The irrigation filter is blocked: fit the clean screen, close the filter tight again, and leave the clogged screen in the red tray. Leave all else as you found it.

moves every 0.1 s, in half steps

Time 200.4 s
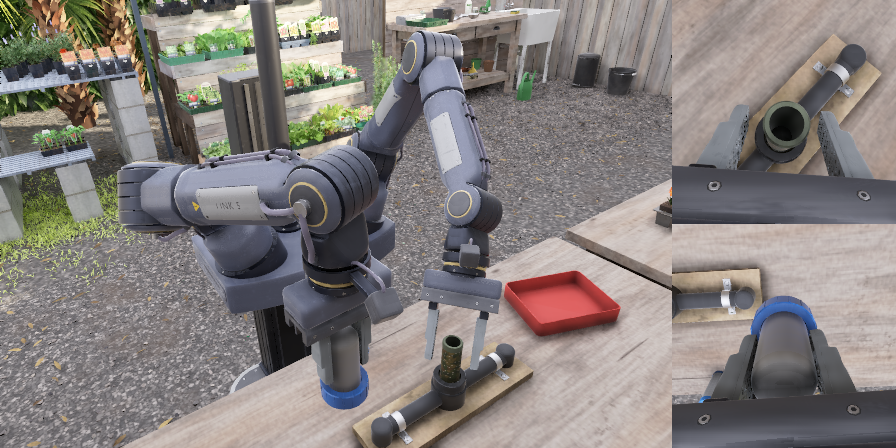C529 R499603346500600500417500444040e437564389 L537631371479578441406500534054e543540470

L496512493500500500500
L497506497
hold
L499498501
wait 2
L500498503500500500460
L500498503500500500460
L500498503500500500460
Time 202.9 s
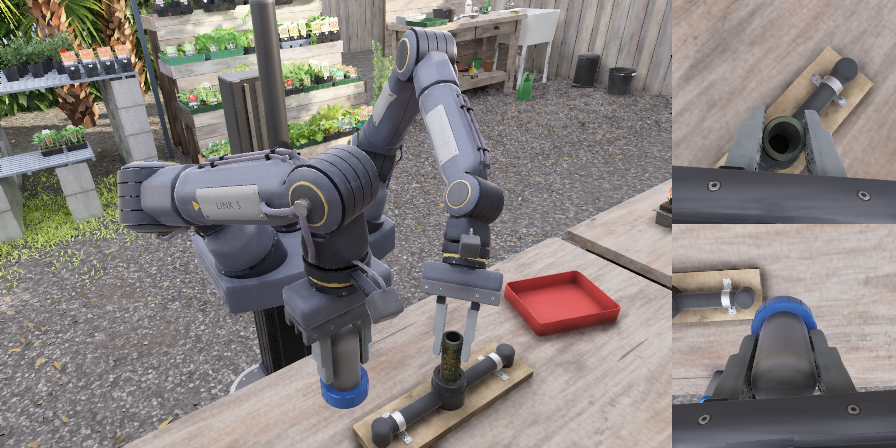C529 R499603346500600500417500444040e437564390 L537625369479578442406499534029e540538471

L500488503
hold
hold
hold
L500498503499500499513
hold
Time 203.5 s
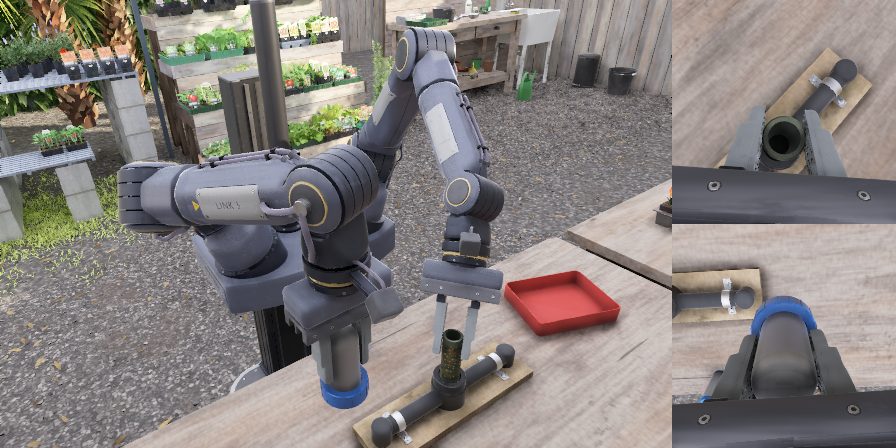C529 R499603346500600500417500444040e437564390 L537624369479578442406500534029e539538471

hold
L500500503
L500504503
L500512503
L500520503
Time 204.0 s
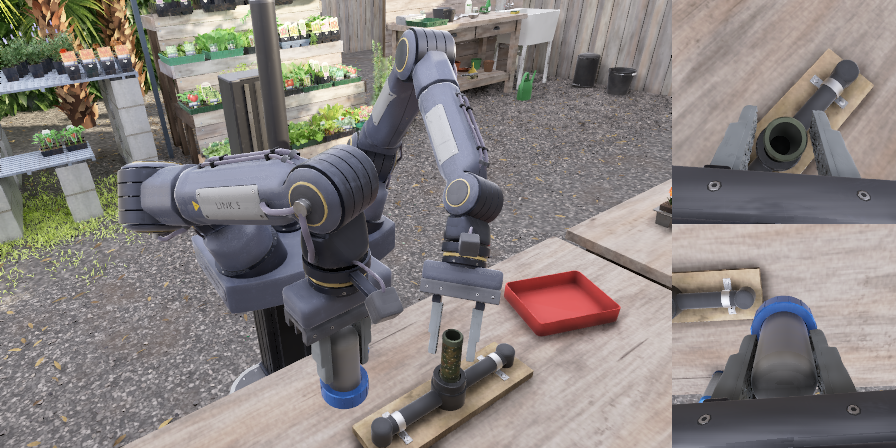C529 R499603346500600500417500444040e437564389 L537624369479578441406500534042e540538470

L500522503
L500520503
L499514504
L499508504
L500502503
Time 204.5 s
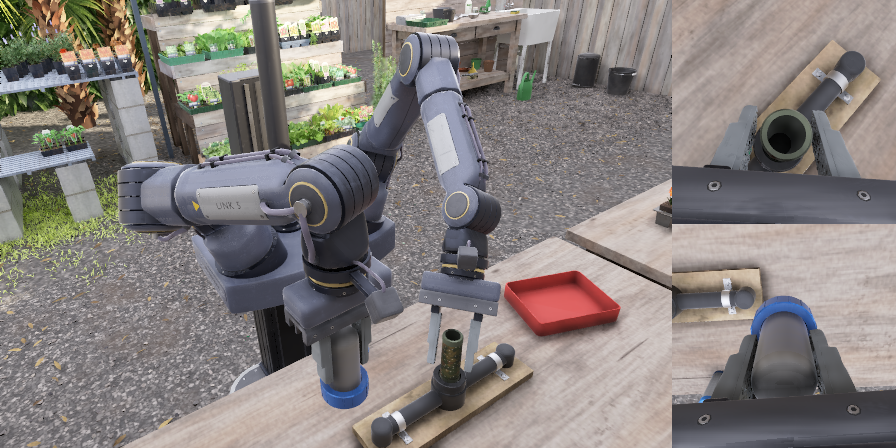C529 R499603346500600500417500444040e437564389 L537629369479578441406500534042e541540469

hold
hold
L500498503499500501471
hold
L500498503500500500500
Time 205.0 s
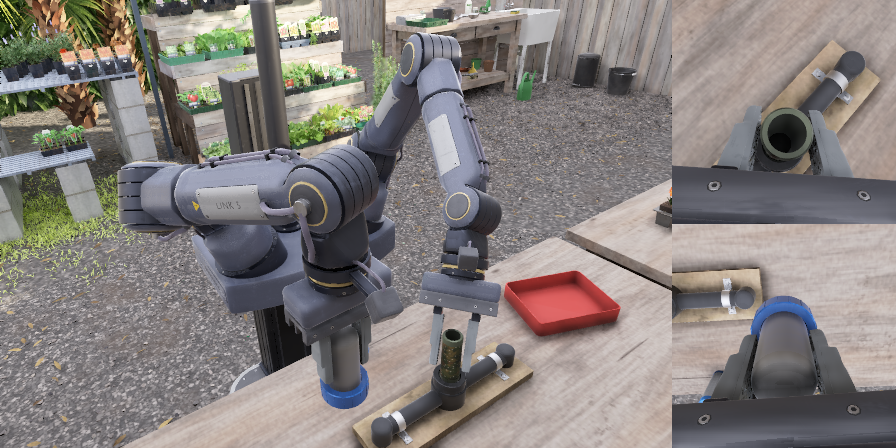C529 R499603346500600500417500444040e437564389 L537630369479578441406500534029e542540469

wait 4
L500494503
L500490503
L500484503
L500478503
L499476504
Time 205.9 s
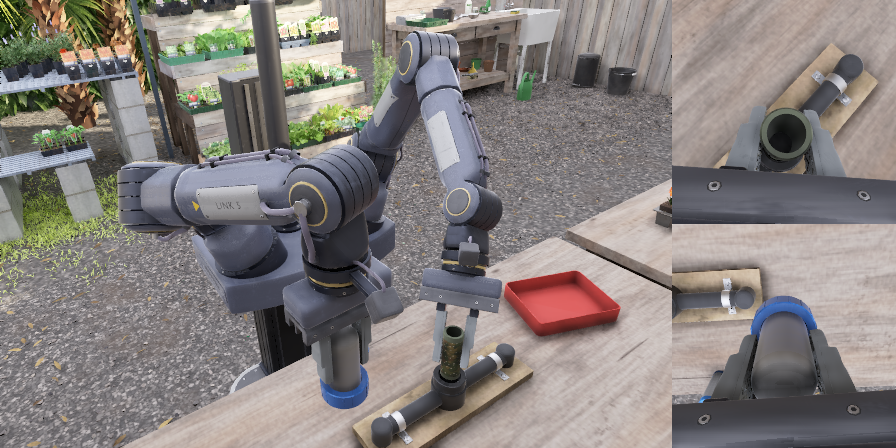C529 R499603346500600500417500444040e437564390 L537627369479578441406500534028e541539470

L500478503
L501482501
L501488501
hold
hold
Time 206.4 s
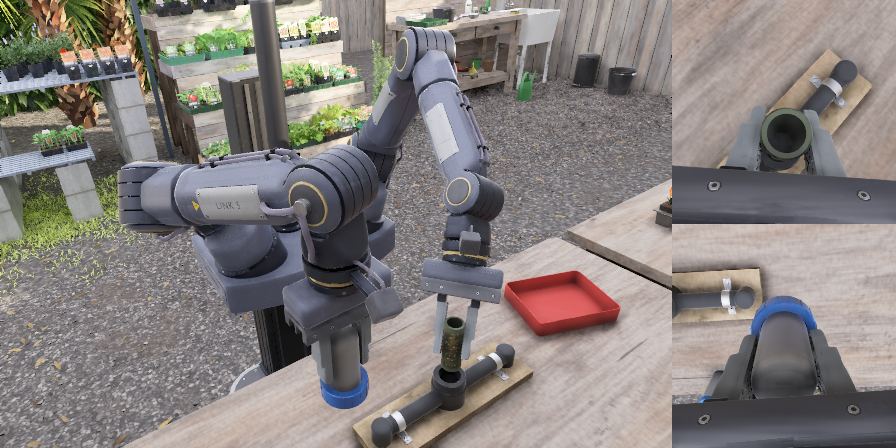C529 R499603346500600500417500444040e437564389 L537624369479578441406500534028e540538471

hold
L510498510500498500500
L524498521500496500500
L546494539500490500500
L564494555500486500500
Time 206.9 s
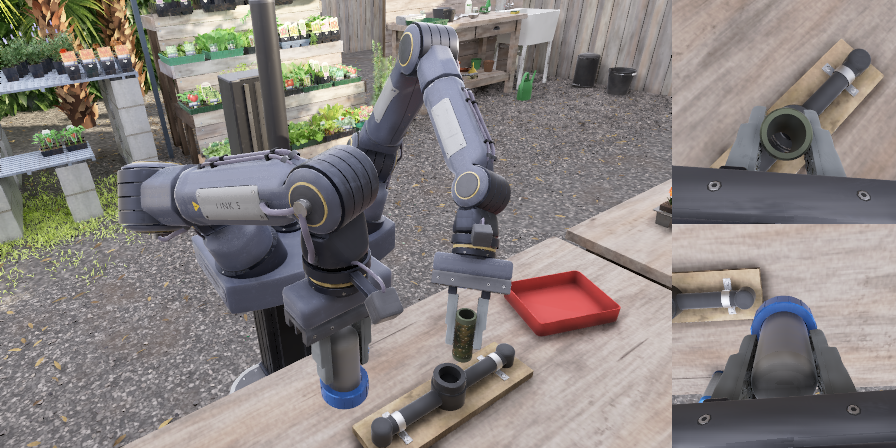C529 R499603346500600500417500444040e437564389 L542623373481578441405500530028e541536474

L578494563500484500500
L585496567500484500500
L586498570500484500500
L586500570500482500500
L584504569500482500500
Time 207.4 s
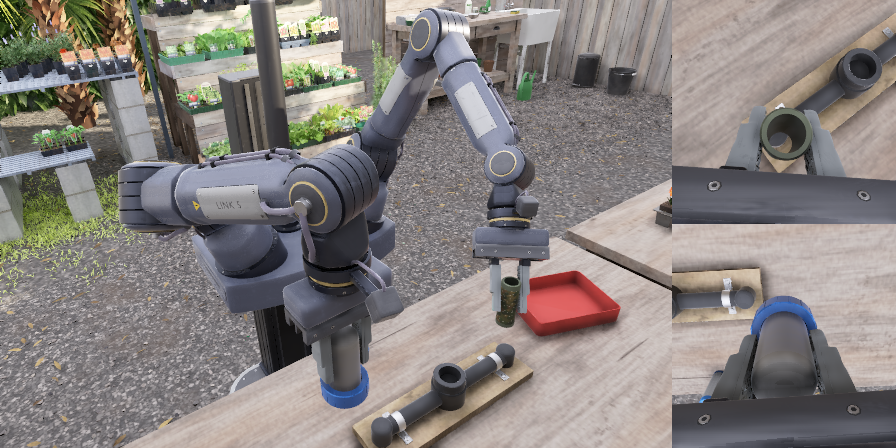C529 R499603346500600500417500444040e437564389 L564623391490578438401500515028e549532488

L584506569500482500500
L584510569500482500500
L583512567501484499500
L583516567501484499500
L581516566500482500500
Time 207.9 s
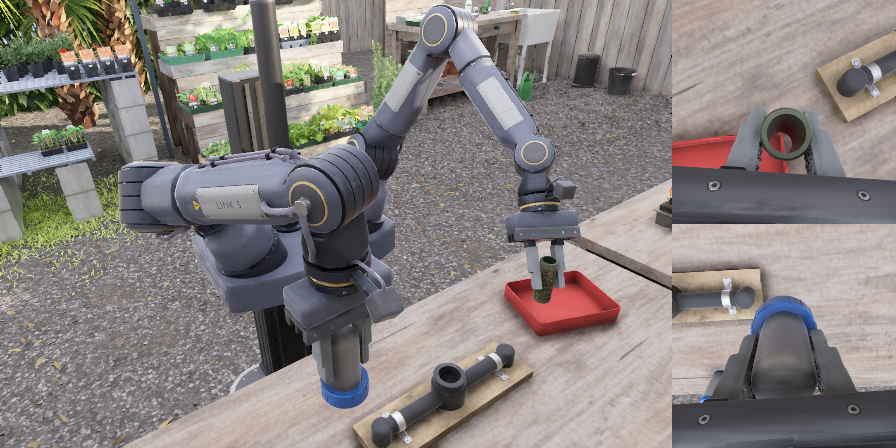C529 R499603346500600500417500444040e437564389 L590627410502578438400500497028e555532498

L578516563500484500500
L571518559500484500500
L554524545500488500500
L538534532500492500500
L520548517
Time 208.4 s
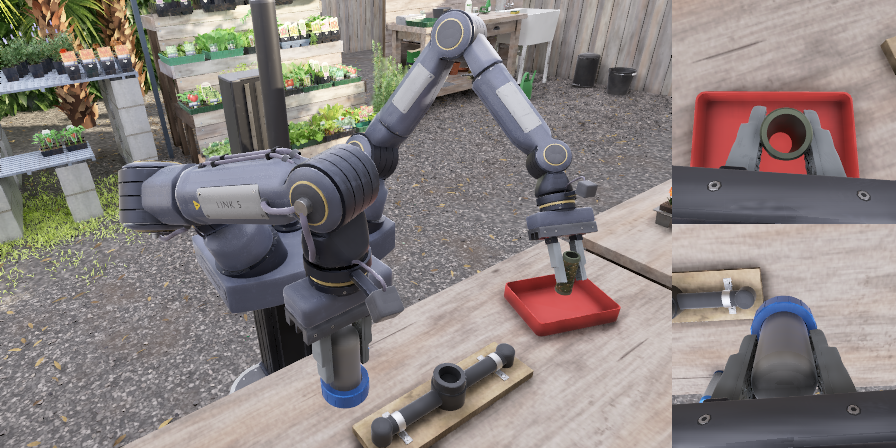C529 R499603346500600500417500444040e437564389 L605634422508578438401500487028e562534503

L507558507500498500500
L500550503
L497532503
L497518503
L499510501
